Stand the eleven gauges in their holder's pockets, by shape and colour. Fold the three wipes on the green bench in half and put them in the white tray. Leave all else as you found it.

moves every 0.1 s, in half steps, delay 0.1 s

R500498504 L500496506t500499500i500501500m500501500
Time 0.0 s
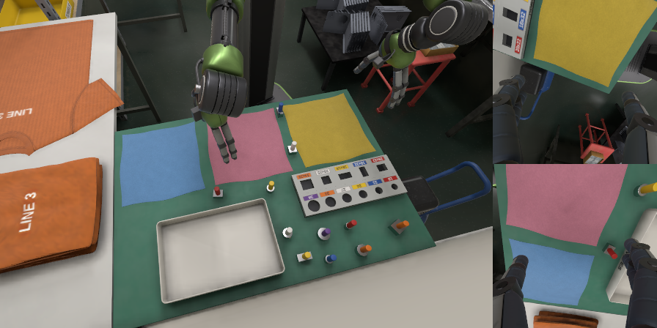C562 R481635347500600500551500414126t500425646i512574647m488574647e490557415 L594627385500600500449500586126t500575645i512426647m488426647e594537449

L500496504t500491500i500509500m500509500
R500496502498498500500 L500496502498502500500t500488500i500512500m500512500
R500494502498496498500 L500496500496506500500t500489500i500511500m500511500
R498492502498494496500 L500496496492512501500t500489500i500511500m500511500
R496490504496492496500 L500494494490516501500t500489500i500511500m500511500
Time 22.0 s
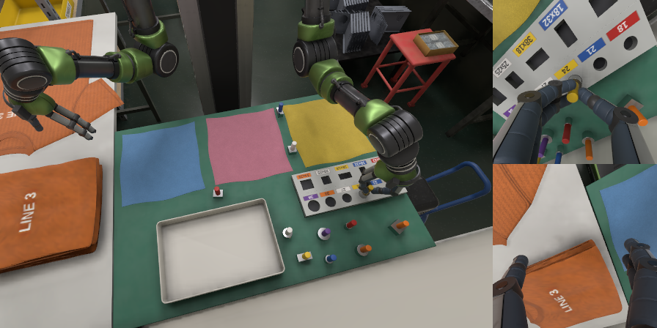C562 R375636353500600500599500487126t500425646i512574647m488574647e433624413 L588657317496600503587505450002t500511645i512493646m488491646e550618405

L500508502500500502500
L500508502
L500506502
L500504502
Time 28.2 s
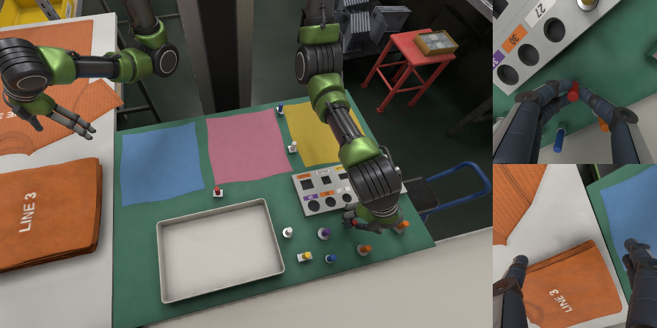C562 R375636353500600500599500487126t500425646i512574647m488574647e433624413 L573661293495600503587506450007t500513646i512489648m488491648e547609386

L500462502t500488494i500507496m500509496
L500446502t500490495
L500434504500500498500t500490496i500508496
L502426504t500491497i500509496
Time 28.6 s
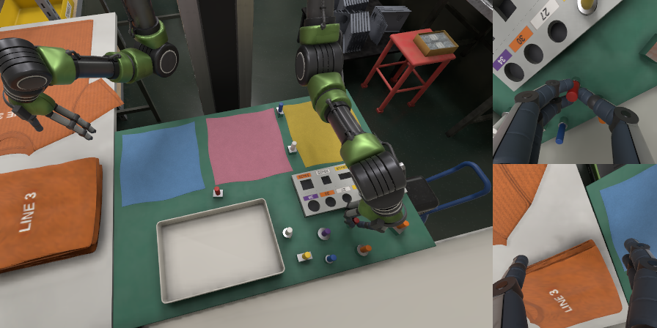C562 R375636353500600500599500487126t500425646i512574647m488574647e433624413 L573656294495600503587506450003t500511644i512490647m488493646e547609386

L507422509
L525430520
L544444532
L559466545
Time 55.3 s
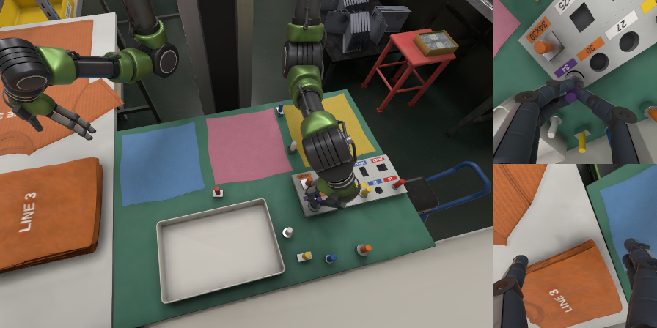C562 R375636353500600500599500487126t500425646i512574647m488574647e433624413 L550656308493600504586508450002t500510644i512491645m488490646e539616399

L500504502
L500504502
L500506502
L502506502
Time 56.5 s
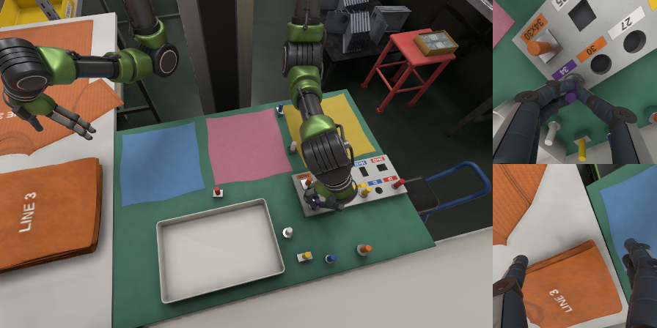C562 R375636353500600500599500487126t500425646i512574647m488574647e433624413 L550659308493600504586508450002t500510644i512491645m488490646e539617399

hold
L502500502
L500500502
L500500502
hold
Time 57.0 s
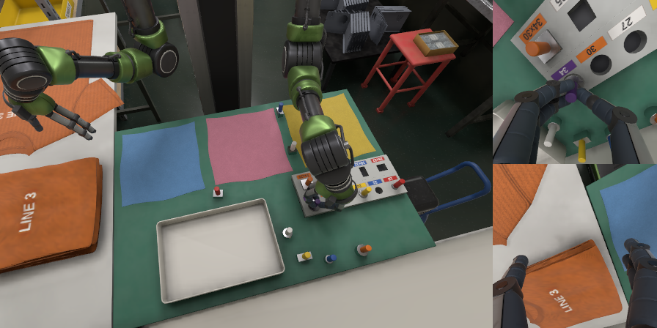C562 R375636353500600500599500487126t500425646i512574647m488574647e433624413 L550660308493600504587508450002t500510644i512491645m488490646e539617400

hold
Lt500495498i500505498m500506497
Lt500500501i500501500m500500501
Lt500501500i500499500m500498500
Lt500503500i500497500m500497500
Lt500504499i500496499m500496499
Lt500509500i500491500m500492500
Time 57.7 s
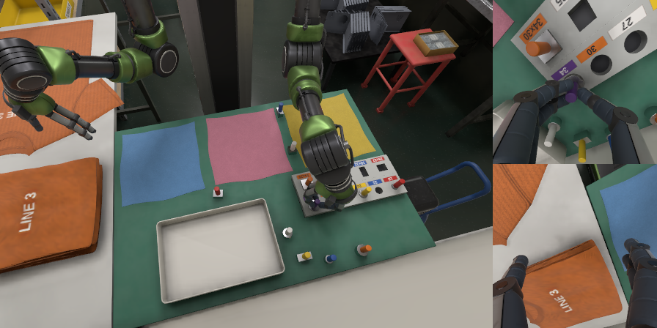C562 R375636353500600500599500487126t500425646i512574647m488574647e433624413 L550660308493600504586508450008t500512645i512489646m488487646e539617399

Lt500512500i500486500m500487500
Lt500510501i500488501m500490501
Li500494501m500495501
hold
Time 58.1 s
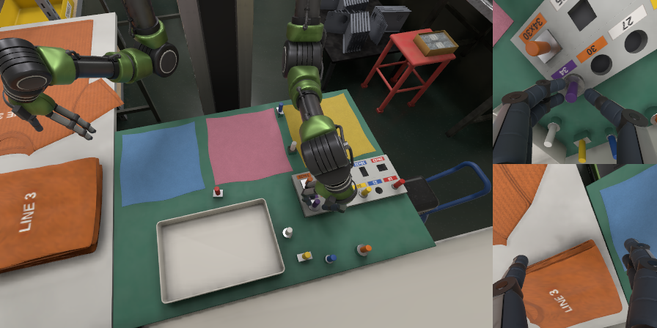C562 R374636353500600500599500487126t500425646i512574647m488574647e433624413 L550660308493600504586508450029t500523645i512477646m488477646e539617399

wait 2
L502492502
L500482502
L500464502
L498448500500502500500
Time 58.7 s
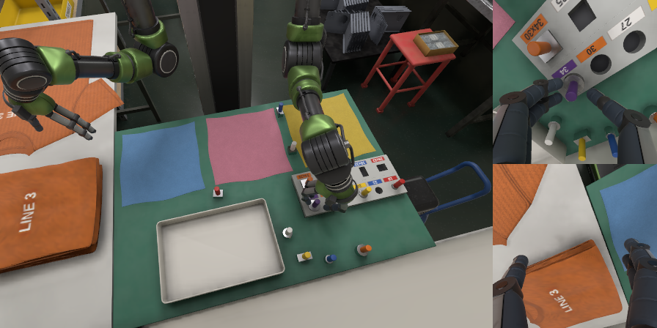C562 R375636353500600500599500487126t500425646i512574647m488574647e433624413 L550658308493600504587508450033t500525645i512476647m488476647e539617399

L489438491500508500500
L477436480500514498500
L460450467498524498500
L447468454498530498500
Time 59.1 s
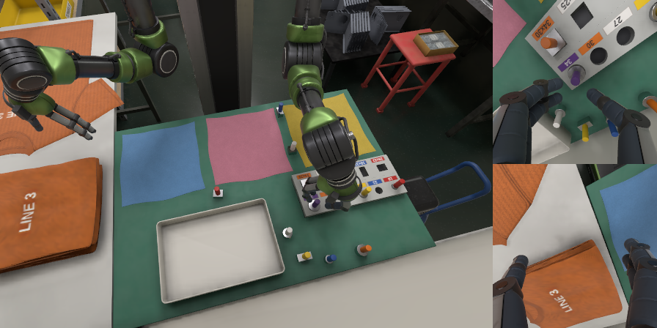C562 R375636353500600500599500487126t500425646i512574647m488574647e433624413 L547648305494600504583507445032t500525645i512476647m488476647e538615395

L438484447498536498500
L434494443498538498500
L432500442496538498500
L434508445496536498500
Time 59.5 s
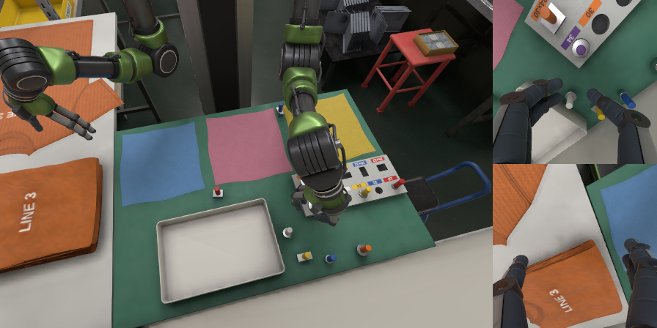C562 R374636353500600500599500487126t500425646i512574647m488574647e433624413 L537647296496600504571506430033t500525645i512476647m488476647e535612389

L445526454496532498500
L459546465496528498500
L476562478
L489566491498510500500
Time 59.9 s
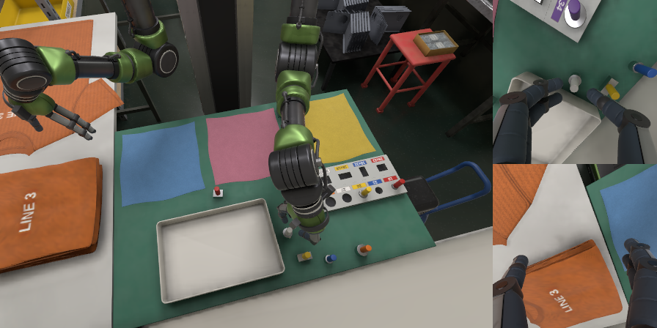C562 R374636353500600500599500487126t500425646i512574647m488574647e433624413 L530651290498600504560504420033t500525645i512476647m488476647e533610386

L496556500
L500540502
L500524502
hold
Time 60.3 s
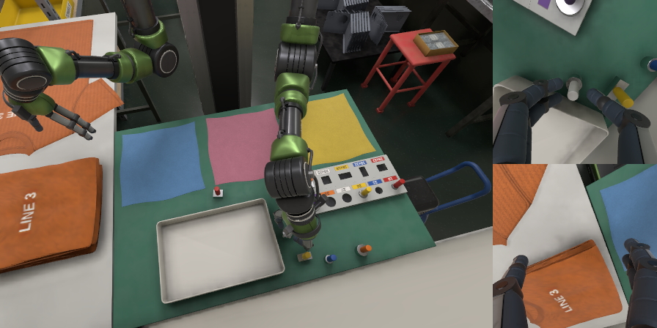C562 R374636353500600500599500487126t500425646i512574647m488574647e433624413 L529660289498600503558504418033t500525645i512476647m488476647e532610387

hold
hold
hold
Lt500496500i500504500m500505500
Lt500495500i500505500m500506500
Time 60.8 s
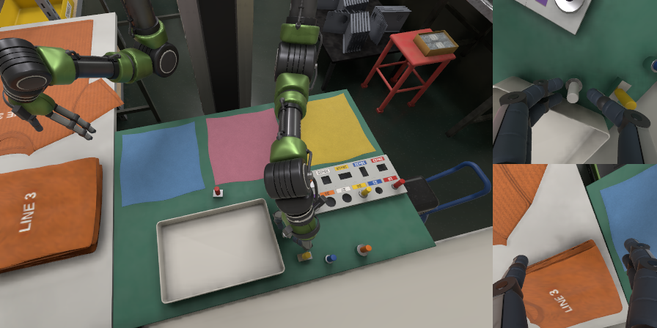C562 R374636353500600500599500487126t500425646i512574647m488574647e433624413 L529661289498600503558504418032t500525645i512476647m488476647e532610387

Li500505500m500506500
Lt500495500i500505500m500506500
Lt500495500i500505500m500506500
Li500505500m500506500
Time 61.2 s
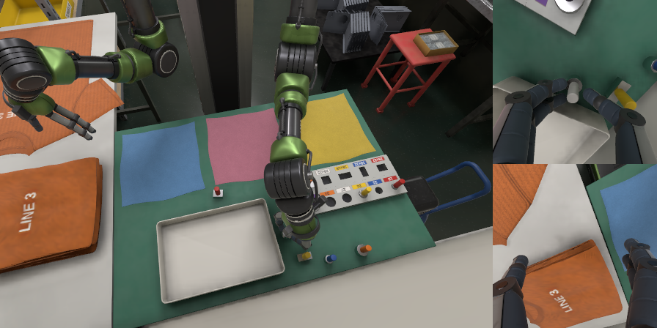C562 R374636353500600500599500487126t500425646i512574647m488574647e433624413 L529661289498600503558503418020t500519645i512482647m488483647e532610387

Lt500495500i500505500m500506500
Lt500495500i500505500m500506499
Li500505500m500506499
Lt500495500i500505500m500501500
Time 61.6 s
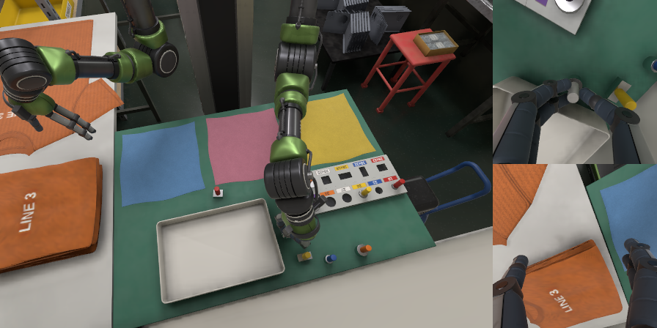C562 R374636353500600500599500487126t500425646i512574647m488574647e433624413 L529661289498600503558504418008t500514645i512487647m488489647e532610387

Lt500501500i500505500
Lt500499499i500501499m500502499
Lt500493497i500504498m500507497
Lt500488495i500507497m500510496
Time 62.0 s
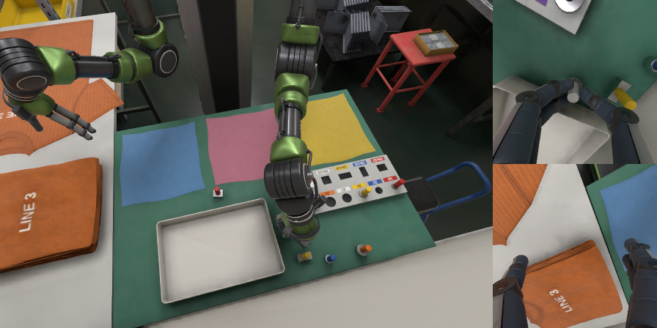C562 R374636353500600500599500487126t500425646i512574647m488574647e433624413 L529661289498600503558504418006t500513645i512490647m488490647e532610387

Li500507497
hold
hold
hold
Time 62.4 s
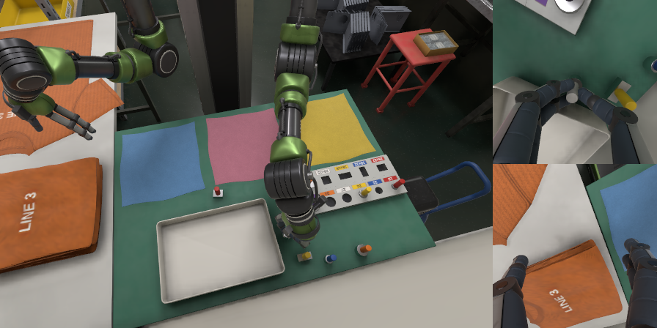C562 R374636353500600500599500487126t500425646i512574647m488574647e433624413 L529661289498600503558504418004t500511645i512491646m488490647e532610387

hold
L502496502
hold
hold
hold
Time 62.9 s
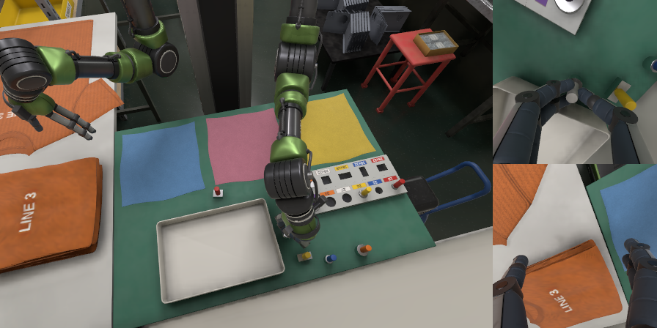C562 R374636353500600500599500487126t500425646i512574647m488574647e433624413 L529661289498600503558504418004t500511645i512491646m488490647e532610387

L502492502
L502486502
L502472502
L502460502
L502444502
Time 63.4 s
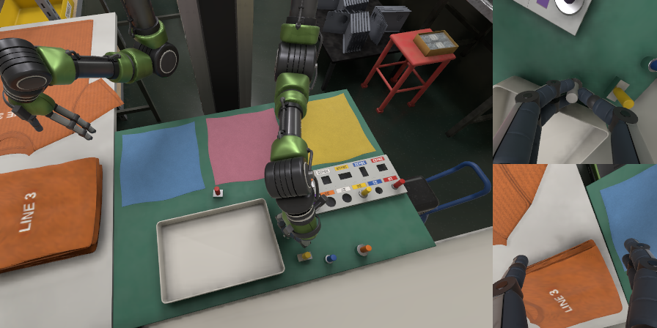C562 R374636353500600500599500487126t500425646i512574647m488574647e433624413 L529659289498600503558504418004t500511645i512491646m488490647e532610387

L502434504t500490496i500508497m500511496
L506422504500496500500t500488495i500509496m500512495
L511420509500490500500t500487494i500510495m500513494
L533432519500484502500
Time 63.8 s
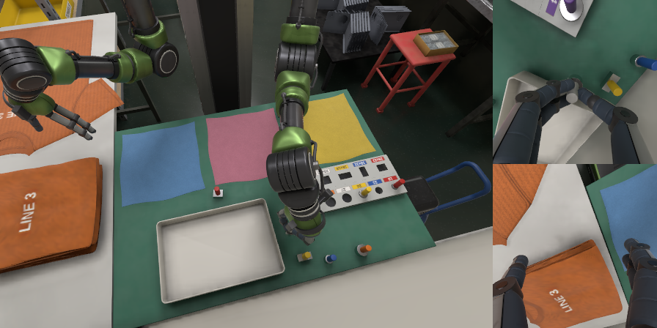C562 R374636353500600500599500487126t500425646i512574647m488574647e433624413 L530650289498600503558503419003t500511645i512491646m488491647e532609386

L552450530502482502500i500509496
L571470540502480502500
L579484546502480502500
L582494549502480500500
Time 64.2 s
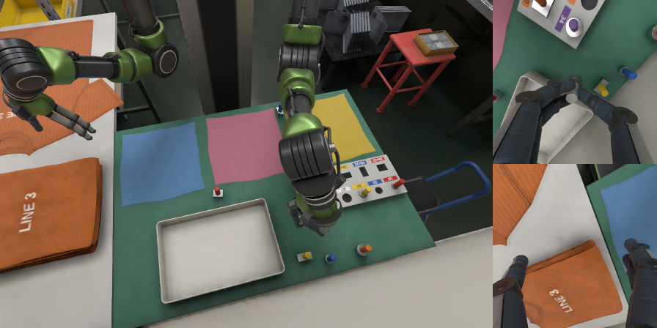C562 R374636353500600500599500487126t500425646i512574647m488574647e433624413 L537641293497600503566504425002t500511644i512492645m488491646e536611388

L584496549502480500500
L584498549502478500500
L585498547502478502500
L583500547502480502500
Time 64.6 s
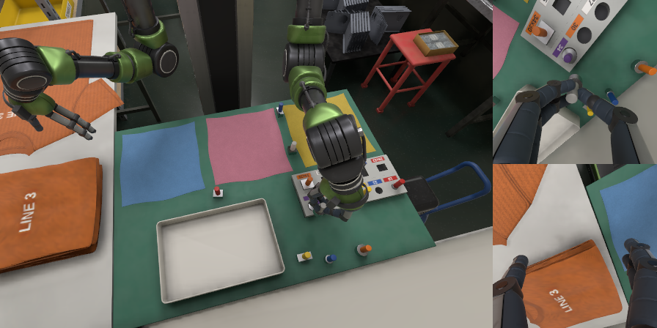C562 R374636353500600500599500487126t500425646i512574647m488574647e433624413 L549640299496600503573505432002t500511644i512492645m488491646e539613391

L585498547502480502500
L585500547502480500500
L583500547502480500500
L579508546500480500500
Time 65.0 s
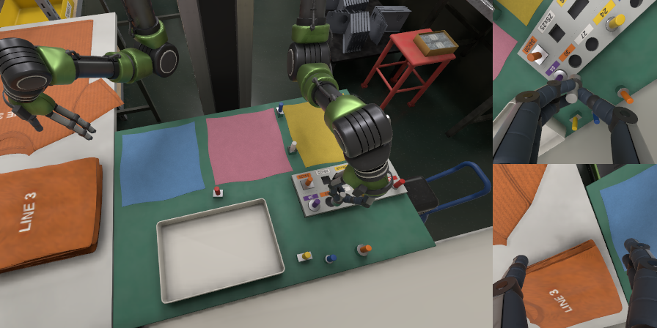C562 R375636353500600500599500487126t500425646i512574647m488574647e433624413 L562641306495600503580506440002t500511644i512492645m488491646e543615395

L573520542500482500500
L554538532500486500500
L534552521
L517558511
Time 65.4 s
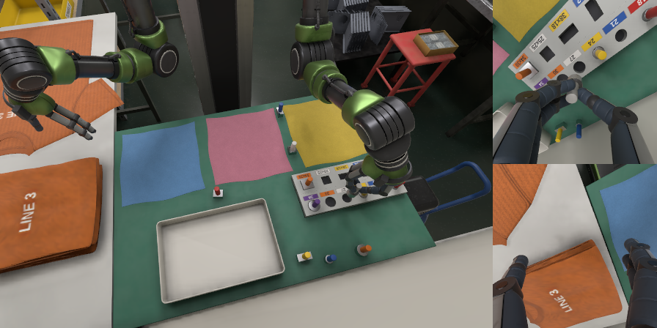C562 R375636353500600500599500487126t500425646i512574647m488574647e433624413 L574644313494600503586507449002t500511644i512492645m488491646e547617401

L508554505
L502542502
L500530504
L500516502
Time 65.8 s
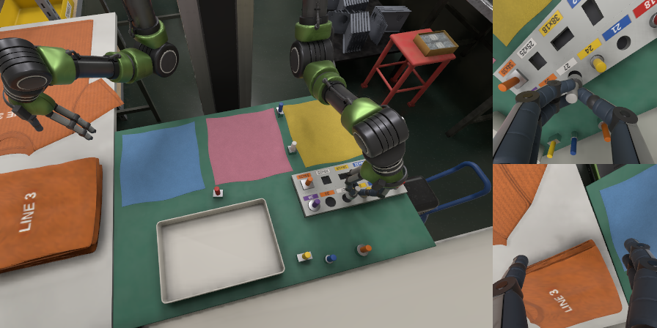C562 R375636353500600500599500487126t500425646i512574647m488574647e433624413 L576652314494600503586507450002t500511644i512492645m488491646e547618402

Li500507497m500514494
hold
hold
hold
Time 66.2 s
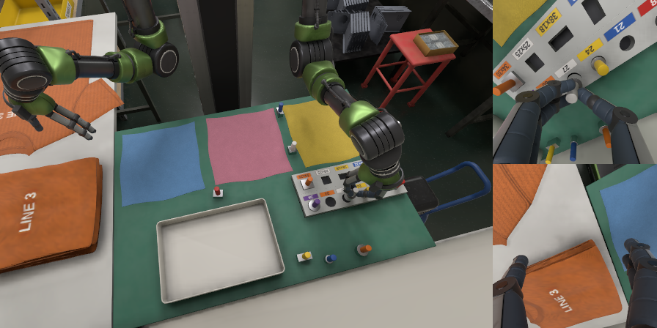C562 R375636353500600500599500487126t500425646i512574647m488574647e433624413 L576654314494600503586507450002t500511644i512492645m488491646e547618403

hold
L500500502500500502500
L498504502
L498506502500500504500
L498508502
L500506502
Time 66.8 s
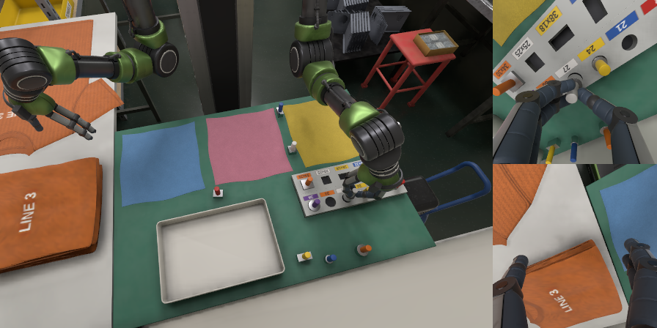C562 R375636353500600500599500487126t500425646i512574647m488574647e433624413 L575655314493600503586508450002t500511644i512492645m488491646e547618403

L500506502
L500504502498500500500
L500504502
L500504502
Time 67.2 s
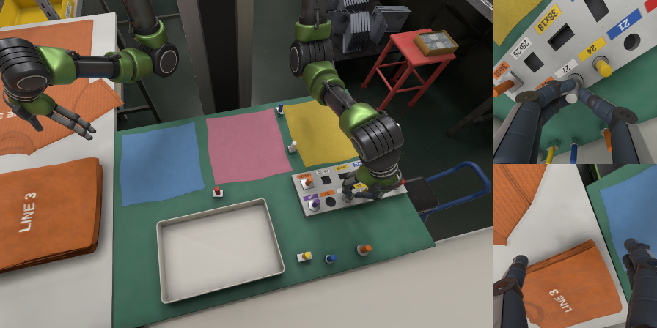C562 R375636353500600500599500487126t500425646i512574647m488574647e433624413 L575656314492600503586508450002t500511644i512492645m488491646e547618403

L500506502
L500508502
L500510502
L502508502
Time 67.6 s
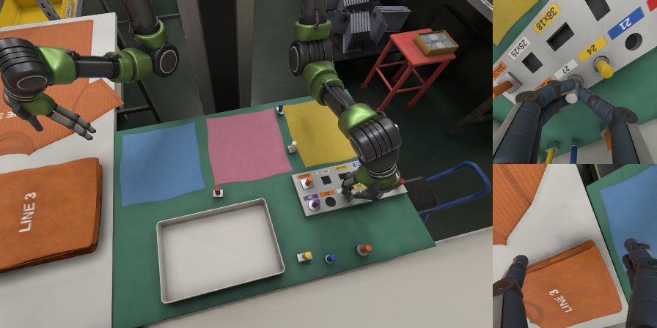C562 R375636353500600500599500487126t500425646i512574647m488574647e433624413 L575658314492600503586508450002t500511644i512492645m488491646e547618404

L502508502
L502506502
L500504502
L500504502
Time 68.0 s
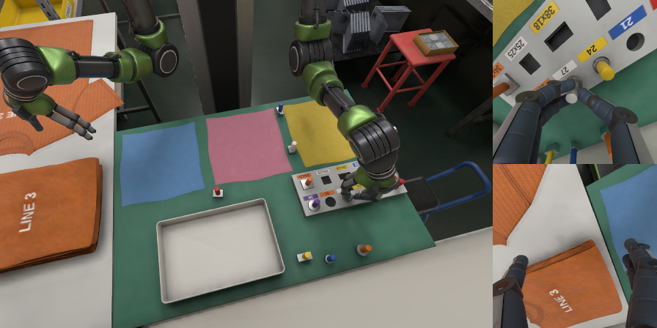C562 R375636353500600500599500487126t500425646i512574647m488574647e433624413 L575659314492600503586508450002t500511644i512492645m488491646e547618404

hold
L500502502
hold
L500502502t500488495i500507498m500515493
hold
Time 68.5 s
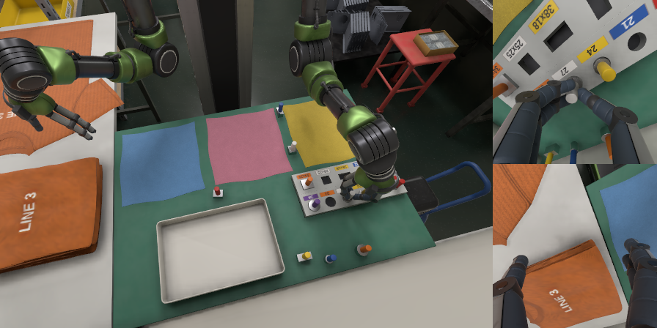C562 R375636353500600500599500487126t500425646i512574647m488574647e433624413 L575660314492600502586508450002t500511644i512492646m488491646e547618404

hold
Lt500491496i500505498m500511495
Lt500497499i500502499m500504498
Lt500501500i500499500m500499500
Lt500502500i500498500m500498500
Lt500503500i500496500m500497500
Lt500504500i500495500m500496500
Lt500514500i500485500m500486500
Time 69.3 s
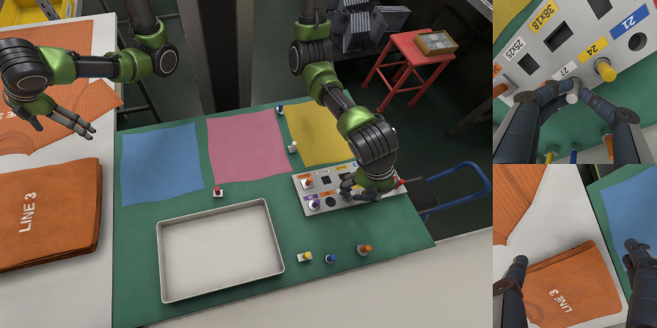C562 R375636353500600500599500487126t500425646i512574647m488574647e433624413 L575660314492600503586508450009t500514645i512489646m488488647e547618404

Lt500511501i500486501m500486500
Li500490501m500491500
hold
R500500502 Li500499500
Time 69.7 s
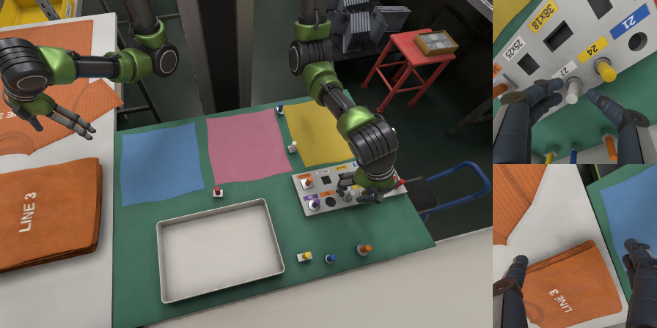C562 R375636353500600500599500487126t500425646i512574647m488574647e433624413 L575660314492600502586508450033t500525646i512475647m488475647e547618404

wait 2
L500494502
L500488502
L500474502
L500462502
L498450500
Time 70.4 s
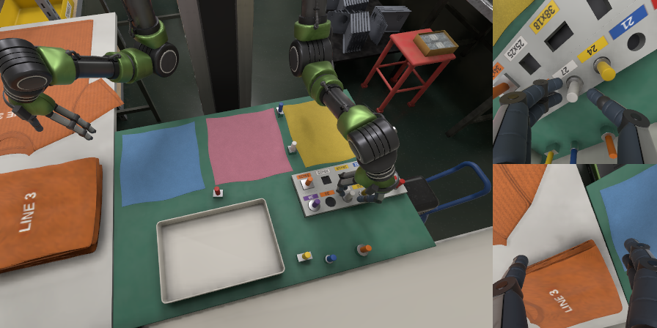C562 R375636353500600500599500487126t500425646i512574647m488574647e433624413 L575658314492600502586508450033t500525646i512475647m488475647e547618404

L494442496
L483442481
L469450465
L456466452500498498500
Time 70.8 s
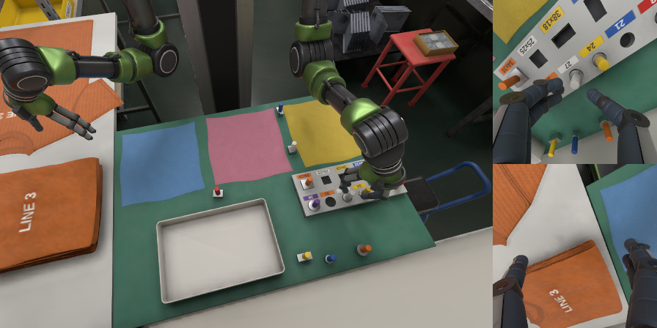C562 R375636353500600500599500487126t500425646i512574647m488574647e433624413 L574650312492600502586508450033t500525646i512475647m488475647e547617400

L448480444
L443492439500498496500
L441496437498496496500
L441496435498496496500
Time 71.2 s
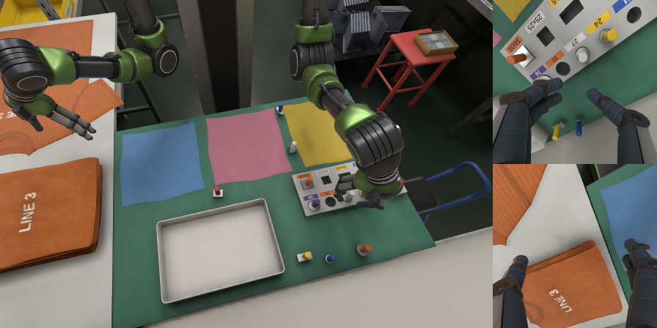C562 R374636353500600500599500487126t500425646i512574647m488574647e433624413 L566647303494600503587507451033t500525646i512475647m488475647e544613392

L441498435498496496500
L441498437
L441498437498498496500
L441498437498498496500
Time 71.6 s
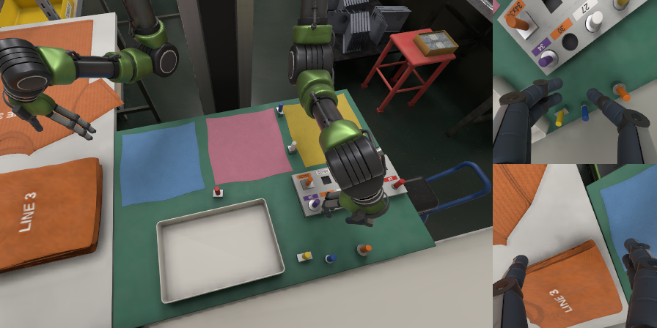C562 R374636353500600500599500487126t500425646i512574647m488574647e433624413 L556647293496600502588505453033t500525646i512475647m488475647e540608383

L441498435498496496500
L441498435
L441500437
L446512442
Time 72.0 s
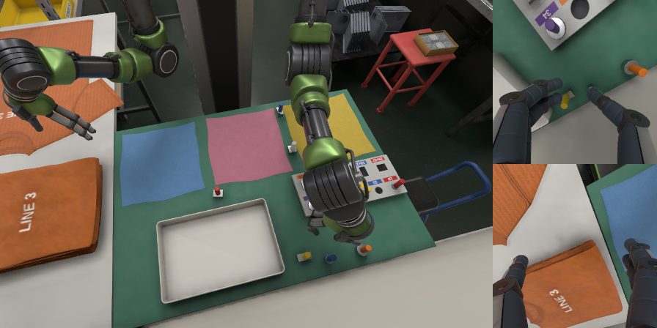C562 R374636353500600500599500487126t500425646i512574647m488574647e433624413 L548647283498600502589503454033t500525646i512475647m488475647e537602376

L452526450
L467544465
L479554480498500500500
L491556491
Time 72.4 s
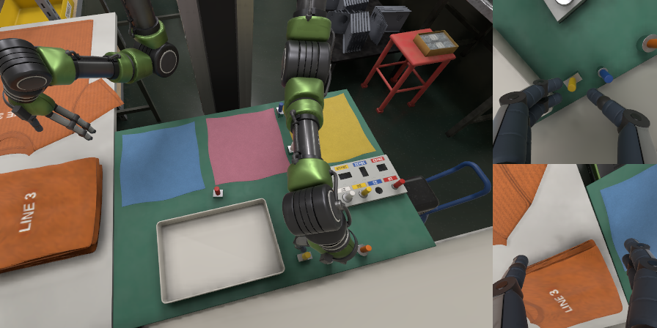C562 R374636353500600500599500487126t500425646i512574647m488574647e433624413 L540651274498600502589502454033t500525646i512475647m488475647e533593367

L498552500
L500538502
L502528502
hold
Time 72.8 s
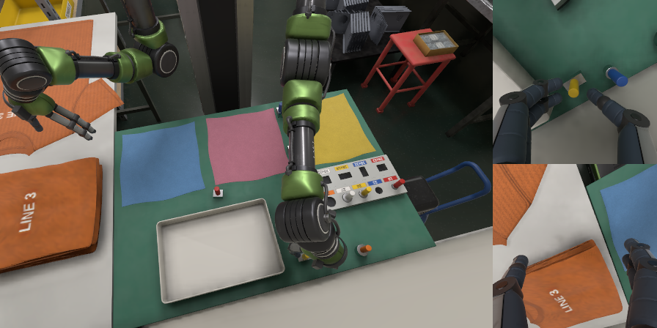C562 R374636353500600500599500487126t500425646i512574647m488574647e433624413 L539659273498600502589502454033t500525646i512475647m488475647e533592366

hold
hold
hold
Lt500495500i500504500m500504500
Li500505500m500505500
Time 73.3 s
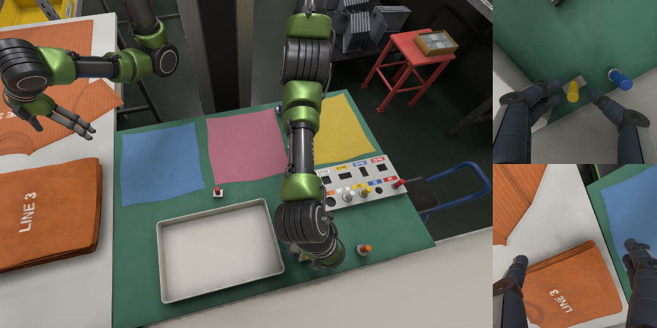C562 R374636353500600500599500487126t500425646i512574647m488574647e433624413 L539661273498600501589502454032t500524646i512476647m488476647e533592366

Lt500494500i500505500m500505500
Lt500494500i500505500m500505500
Lt500494500i500505500m500505500
Lt500494500i500505500m500505500
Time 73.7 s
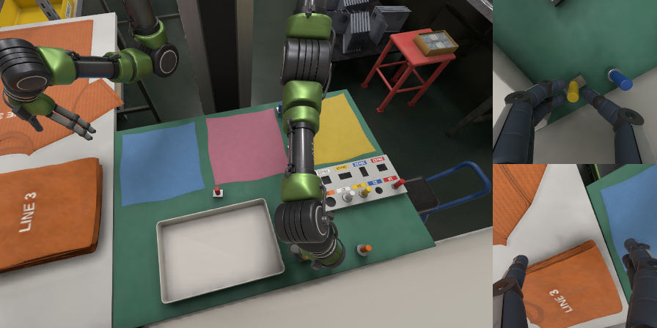C562 R374636353500600500599500487126t500425646i512574647m488574647e433624413 L539661273498600501589502454018t500517646i512482647m488482647e533592366

Lt500494500i500505500m500505500
Lt500494500i500505500m500505500
Lt500499500i500505500m500505500
Li500505500m500505500
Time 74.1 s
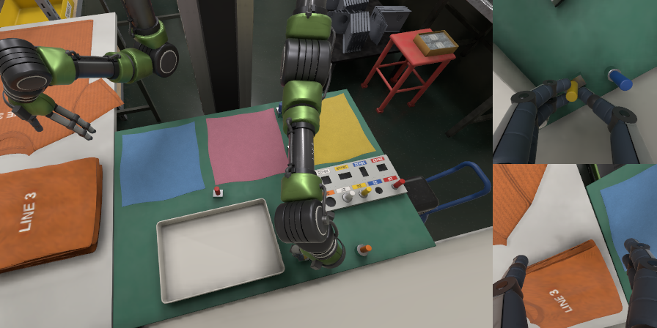C562 R374636353500600500599500487126t500425646i512574647m488574647e433624413 L539661273498600501589502454008t500512646i512487647m488488647e533592366

Li500500499m500506500
Lt500495498i500502499m500502499
Lt500488495i500506497m500505497
Lt500486494i500509497m500506496
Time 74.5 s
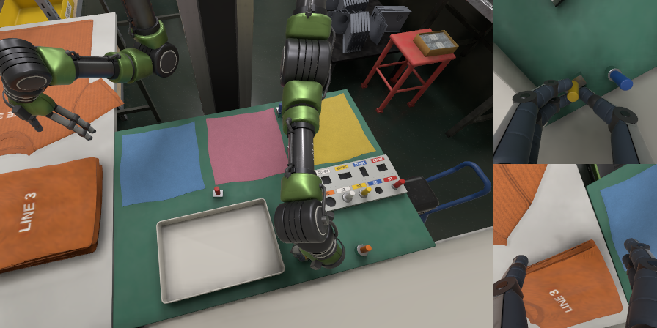C562 R374636353500600500599500487126t500425646i512574647m488574647e433624413 L539661273498600501589502454005t500511645i512488647m488490647e533592366

Lt500489495
Li500510496
Lm500507497
hold
Lt500490496i500510496
hold
Li500511496m500508497
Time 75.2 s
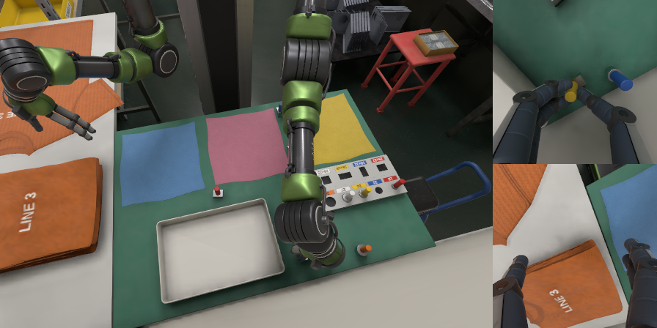C562 R374636353500600500599500487126t500425646i512574647m488574647e433624413 L539661273498600501589502454003t500509645i512488646m488490646e533592366

Lt500489495
L502494502
L502488502
L502476504t500488495m500508497
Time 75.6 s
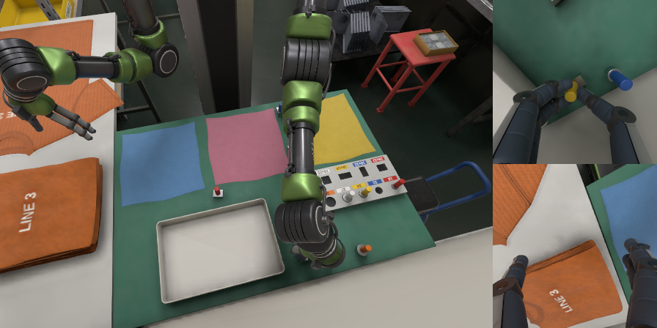C562 R374636353500600500599500487126t500425646i512574647m488574647e433624413 L539660273498600501589502454003t500509645i512489647m488491646e533592366

L500466504i500512495
L500454504m500509496
L500442502t500487494i500513495m500510496
L502430502
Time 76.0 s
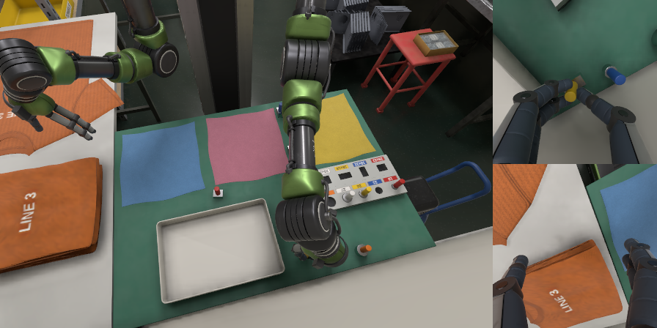C562 R374636353500600500599500487126t500425646i512574647m488574647e433624413 L539655273498600501589502454003t500509645i512488647m488491646e533593367

L506424506
L514426521
L527438540
L537458559
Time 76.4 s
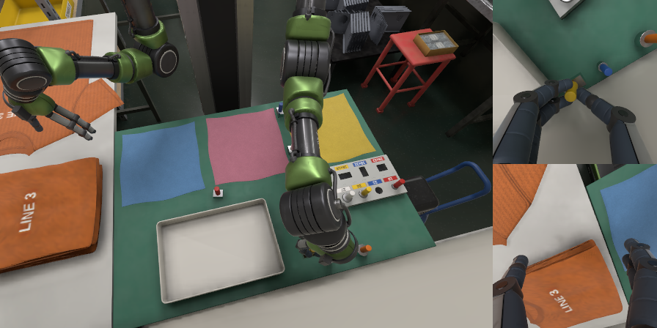C562 R374636353500600500599500487126t500425646i512574647m488574647e433624413 L540644275499600501589502454002t500509645i512489647m488491646e533594368

L546476572
L550490578502500502500
L552496580
L554498580504500502500
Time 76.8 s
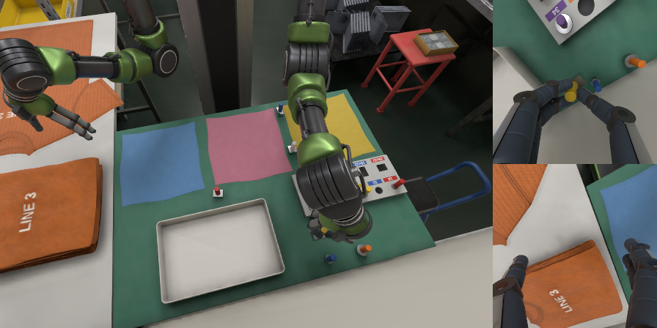C562 R374636353500600500599500487126t500425646i512574647m488574647e433624413 L548641287498600501589502454002t500509645i512489647m488491646e537604378

L552498580
L554498580504500502500
L552498580504498502500
L554498580504498502500
